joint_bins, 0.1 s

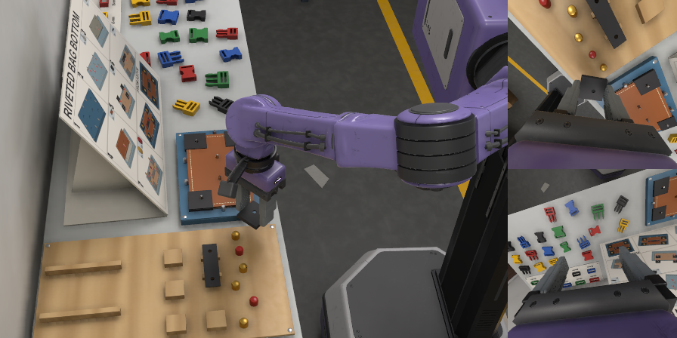R joints 141 12 12 71 7 -86 32, 598 -266 1104, 0 0 -100, 0 100 0, 94. L joints 121 47 44 111 82 73 80, 468 221 918, 0 0 -100, 73 -68 0, 45. Torso joints 770. Base. Camera 510 1043 1848, -3 -70 -71, -100 4 1

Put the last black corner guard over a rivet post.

128 128 128 128 128 128 128 255 123 120 133 124 129 129 161 94 128 128 128 128
